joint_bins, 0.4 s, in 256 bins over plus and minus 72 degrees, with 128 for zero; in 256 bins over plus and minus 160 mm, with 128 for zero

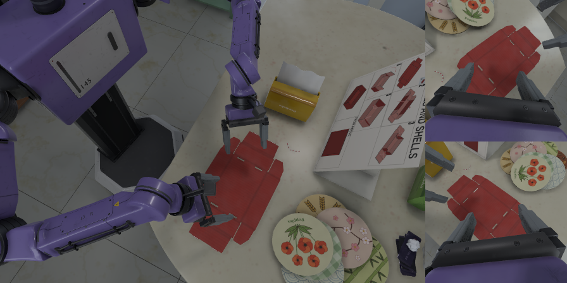R joints 59 47 120 108 50 69 -19, 577 -87 143, 45 52 -73, 80 -60 6, 94. L joints 78 51 96 112 54 62 2, 551 82 130, 44 -45 -78, -72 -70 1, 94. Torso joints 667. Base. Camera 641 -220 814, -23 35 -91, 82 57 1

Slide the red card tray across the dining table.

125 125 132 127 126 135 124 255 128 128 128 128 128 128 128 255 129 128 128 128
